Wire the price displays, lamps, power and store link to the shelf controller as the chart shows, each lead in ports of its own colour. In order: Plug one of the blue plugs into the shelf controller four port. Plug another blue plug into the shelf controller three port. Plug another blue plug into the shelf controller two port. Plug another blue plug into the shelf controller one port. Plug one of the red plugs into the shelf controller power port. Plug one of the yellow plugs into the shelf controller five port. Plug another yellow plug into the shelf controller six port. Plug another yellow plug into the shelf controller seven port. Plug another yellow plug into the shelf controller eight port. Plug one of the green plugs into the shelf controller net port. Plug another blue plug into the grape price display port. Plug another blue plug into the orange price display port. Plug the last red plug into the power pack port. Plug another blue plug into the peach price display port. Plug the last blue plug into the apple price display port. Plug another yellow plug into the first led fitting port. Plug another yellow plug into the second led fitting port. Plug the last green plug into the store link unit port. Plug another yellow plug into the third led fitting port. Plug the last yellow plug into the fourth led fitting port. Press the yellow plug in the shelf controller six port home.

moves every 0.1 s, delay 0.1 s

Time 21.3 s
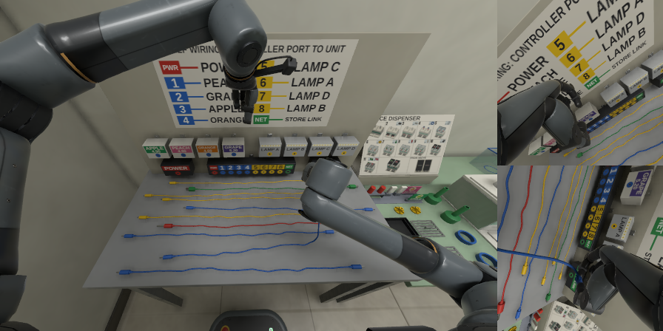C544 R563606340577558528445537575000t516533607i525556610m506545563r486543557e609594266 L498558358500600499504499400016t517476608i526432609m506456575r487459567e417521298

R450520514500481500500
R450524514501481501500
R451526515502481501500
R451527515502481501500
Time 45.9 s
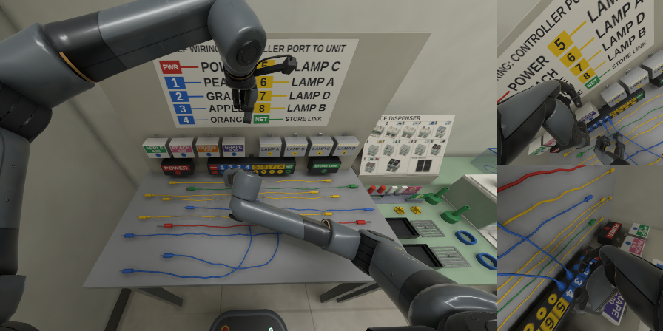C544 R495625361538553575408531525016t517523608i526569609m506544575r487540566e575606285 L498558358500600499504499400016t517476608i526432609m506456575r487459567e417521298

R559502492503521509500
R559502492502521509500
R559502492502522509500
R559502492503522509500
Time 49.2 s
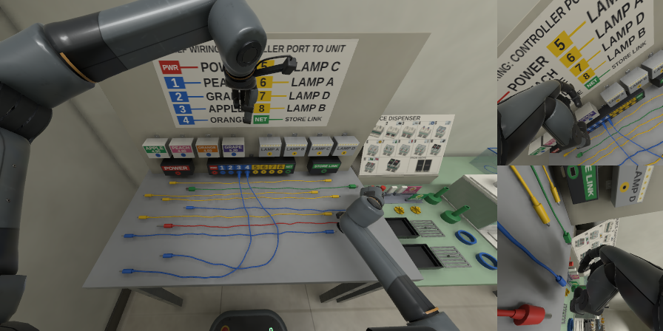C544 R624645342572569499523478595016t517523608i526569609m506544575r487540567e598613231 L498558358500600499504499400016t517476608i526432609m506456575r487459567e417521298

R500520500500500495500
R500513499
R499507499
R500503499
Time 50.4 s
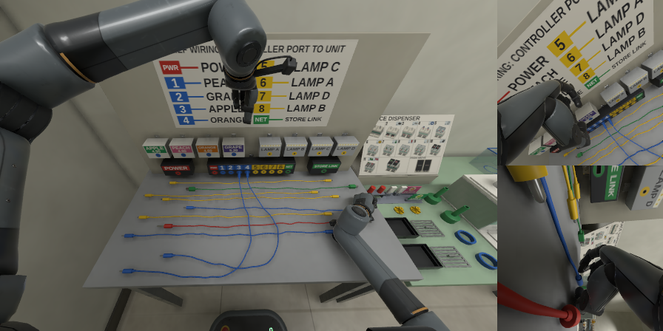C544 R624652342577564499521477595015t516524607i526569609m506544575r487540567e596614233 L498558358500600499504499400016t517476608i526432609m506456575r487459567e417521298

hold
Rt502502501i499497499
Rt501504500i499494499
hold
Rt501504500i500495500
Ri499496500
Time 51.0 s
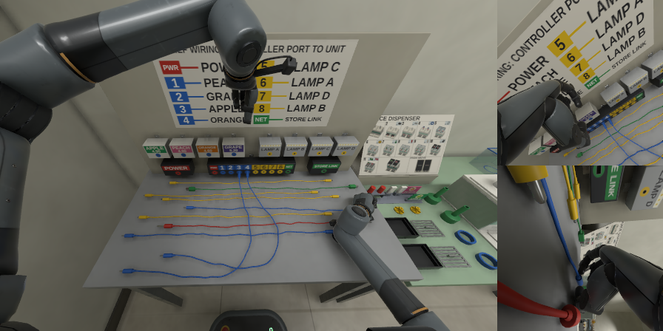C544 R624652342577564499521477595010t516527607i526564609m506544575r487540567e596614233 L498558358500600499504499400016t517476608i526432609m506456575r487459567e417521298

Ri499495500
Rt501502500i499495500
Rt501503500i499495500
Rt501504500i500495500
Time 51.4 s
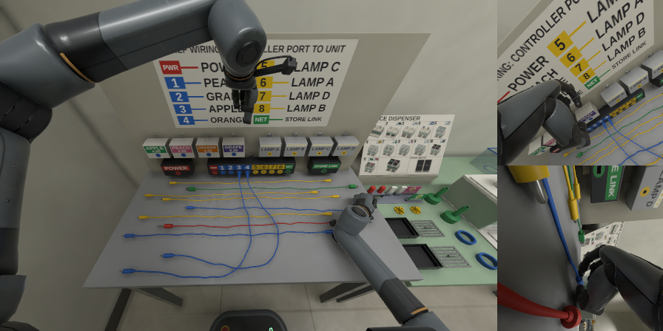C544 R624652342577564499521477595005t516529607i525559609m506544575r487540567e596614232 L498558358500600499504499400016t517476608i526432609m506456575r487459567e417521298

Rt501504500i500495500
Rt501503499i500497498
Rt502510495i499490493m500500497r500500497
Rt503517491i499483488
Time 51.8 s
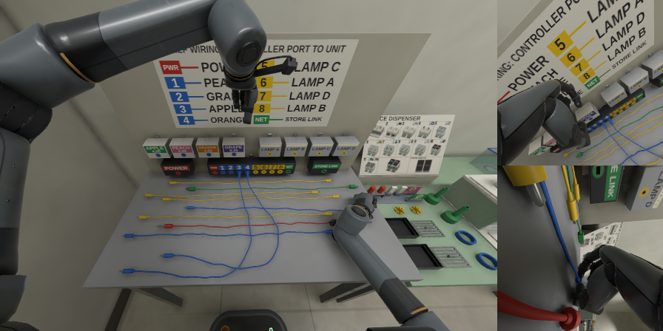C544 R624652342577564499521476595001t517532608i525556610m506544575r487540567e596614232 L498558358500600499504499400016t517476608i526432609m506456575r487459567e417521298

Rt503518490i499482487m500500497r500500497
Rt503520490i498480486m500500497r500500497
R500499499m500500497r500500497
R501495499t505519490m500500497r500500497
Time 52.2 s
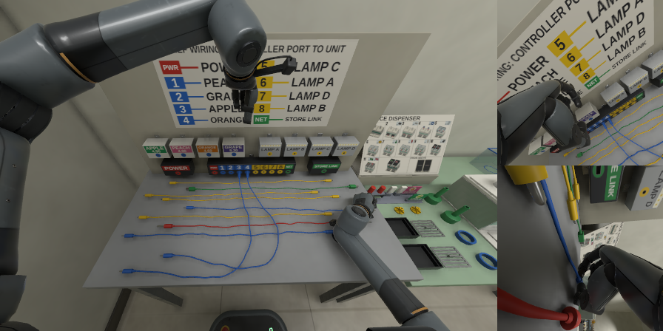C544 R624652342577564499521476595000t516533607i525556609m506544571r487540563e596614232 L498558358500600499504499400016t517476608i526432609m506456575r487459567e417521298

R501491499t506517491i499481486m500500497r500500497
R500489499t505513494i499485489m500500497
R500493500t504509496i499489492m500500497r500501497
Rt503508497i499489493m500500497
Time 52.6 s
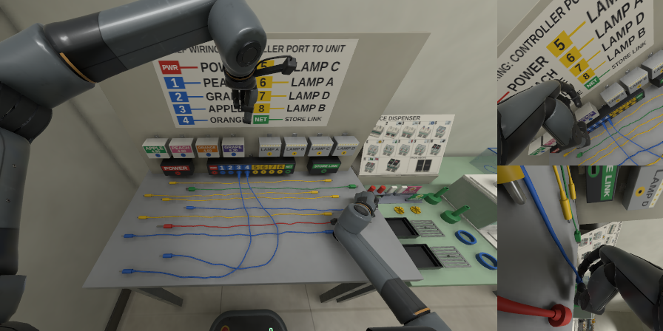C544 R623649342577564499521477595000t515533607i525556610m506544567r487540559e596613232 L498558358500600499504499400016t517476608i526432609m506456575r487459567e417521298

hold
R500500500t503508497m500501498r500501499
hold
hold
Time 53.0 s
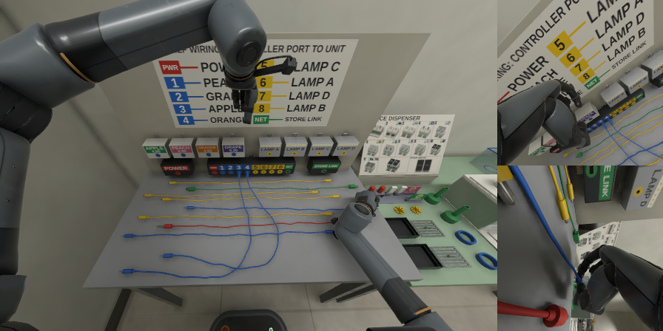C544 R624649342577564499521477595000t516533607i525556610m506544564r487542557e597613232 L498558358500600499504499400016t517476608i526432609m506456575r487459567e417521298

R500492500
R499483500
R493472500499498499500
R486463501498494498500
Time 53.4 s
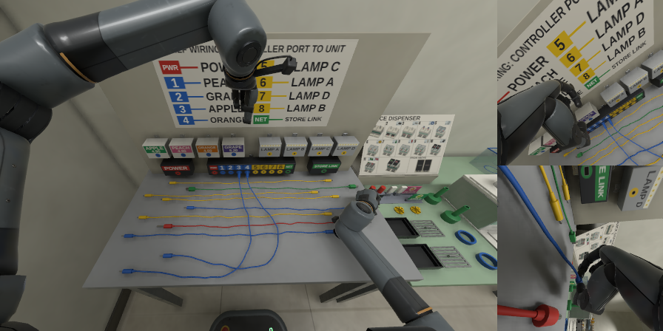C544 R624646342577564499521477595001t516533607i525556610m506545563r486542556e597613232 L498558358500600499504499400016t517476608i526432609m506456575r487459567e417521298

R473459504496489497500e511492500
R461460506495484495500e513491504
R455460507494482494500t503510496i499488492r500501500e512492507
R454461507493481494500t504512495i499487491
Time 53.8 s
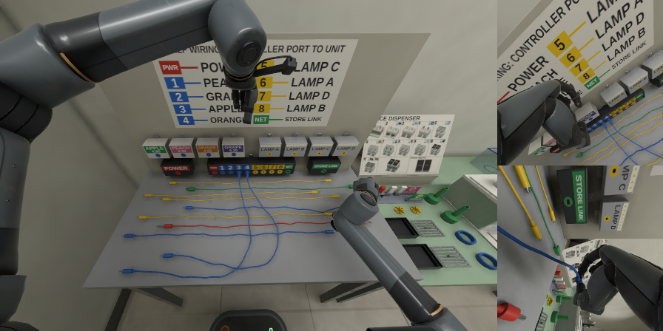C544 R612628344579560509504481598001t516533607i525556610m506545563r486542556e601610232 L498558358500600499504499400016t517476608i526432609m506456575r487459567e417521298

R454462507493480494500t504514494i499485489
R453463507494480494500t504516492i499483487
R453468506494481495500t505518491i499481486
R453473506494482495500t505520490i499480484
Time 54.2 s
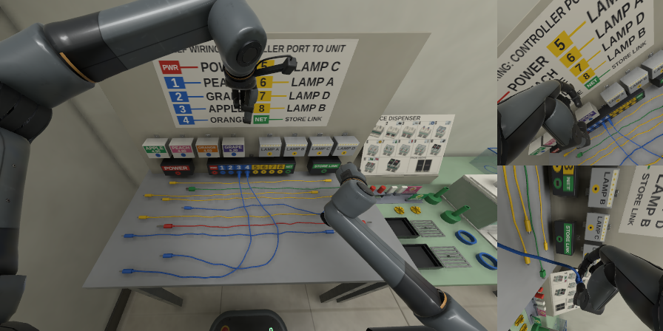C544 R591611347580554527473492596001t516533607i525556610m506545563r486543556e605607239 L498558358500600499504499400016t517476608i526432609m506456575r487459567e417521298

R452479507494482495500
R451485507494482495500e499495531
R450492506494483495500
R450499506495484495500
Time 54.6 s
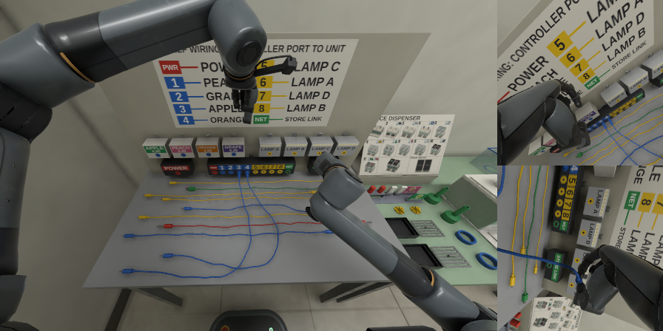C544 R569601350574551544447504585000t516533607i525556610m506545563r486543556e605605251 L498558358500600499504499400016t517476608i526432609m506456575r487459567e417521298

R448506506495484496500
R447512505495484496500
R447518505495485496500
R447523506495485497500
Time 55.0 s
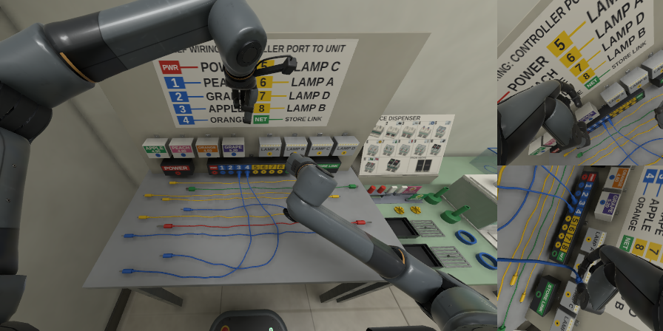C544 R549602353567549556431514571000t516533607i525556610m506545563r486543556e599605264 L498558358500600499504499400016t517476608i526432609m506456575r487459567e417521298

R446525506495485497500
R445526505495486496500
R445527505495486496500
R446527505496485497500
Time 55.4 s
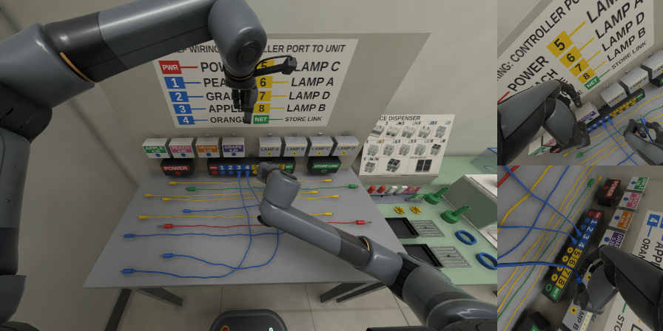C544 R522614355556550567417525551000t516533607i525556610m506545563r486543556e588608273 L498558358500600499504499400016t517476608i526432609m506456575r487459567e417521298

R446527505496485497500
R447527505495486497500
R450525507495487497500
R454524509496487497500
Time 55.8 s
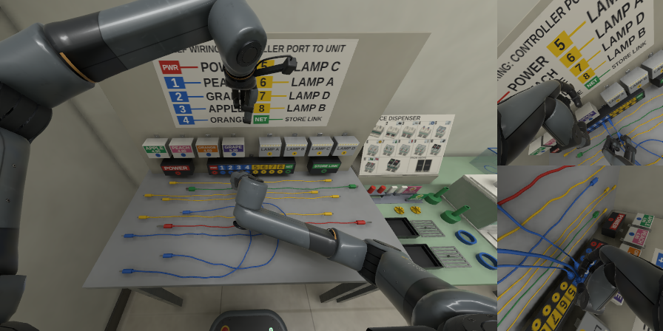C544 R497626357544551574411533530000t516533607i525556610m506545563r486543556e575608281 L498558358500600499504499400016t517476608i526432609m506456575r487459567e417521298

R463523513497490498500
R474520517497493499500
R485517521498495500500
R494515524
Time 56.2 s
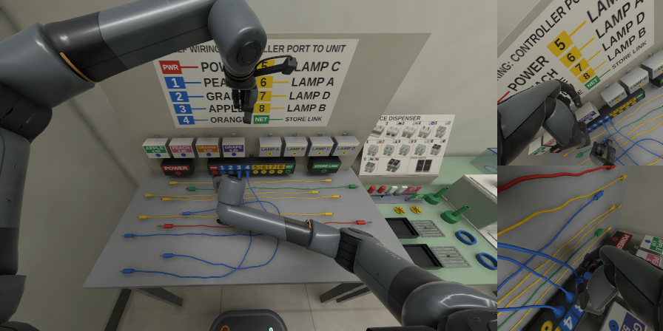C544 R480636363535553577409539515000t516533607i525556610m506545563r486543556e564606287 L498558358500600499504499400016t517476608i526432609m506456575r487459567e417521298

R499511520
R501506513
R501503507t506518491i499481484
Rt505513494i499484488m500501499r500500499
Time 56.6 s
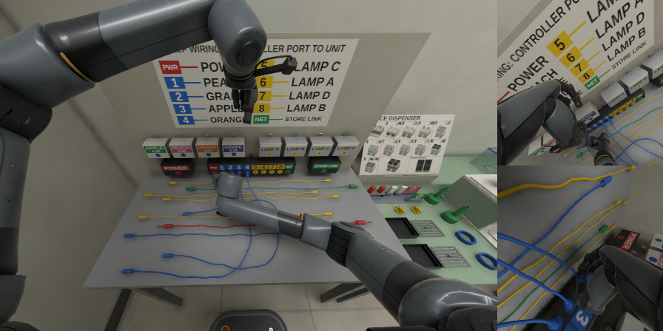C544 R478641371533553578409539512000t516533607i525556610m506545563r486543556e560605290 L498558358500600499504499400016t517476608i526432609m506456575r487459567e417521298

Rt504509496i499488491
Rt504508497i499489492
hold
Rm500499501r500500501
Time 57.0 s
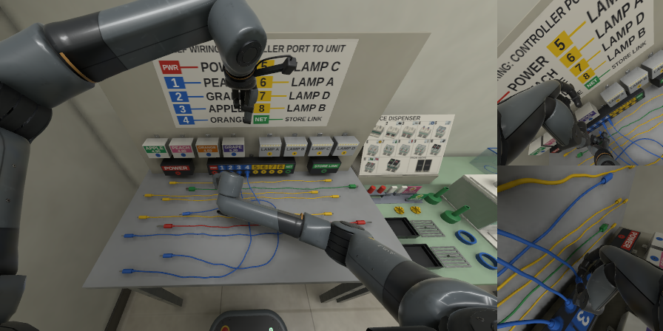C544 R478641372533554578409539512001t517533608i525555609m506546562r486543555e560605290 L498558358500600499504499400016t517476608i526432609m506456575r487459567e417521298

hold
hold
hold
hold
